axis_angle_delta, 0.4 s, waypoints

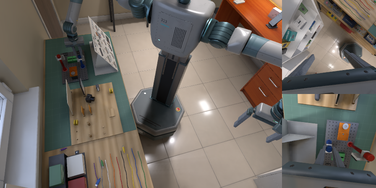R 263 -649 901, 0 0 -100, 68 -74 0, 27. L 433 532 1219, 0 0 -100, 0 -100 0, 128. Base. Camera 930 214 1928, -49 -23 -84, -48 87 5

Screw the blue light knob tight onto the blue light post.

right position: 0.1 0.0 -0.1; rotation: -0.01 -0.01 -1.00 60.0; gripper: 2.1
left position: 0.0 0.0 0.0; rotation: 0.33 0.94 -0.04 0.1
base: 0.0 0.0 0.0
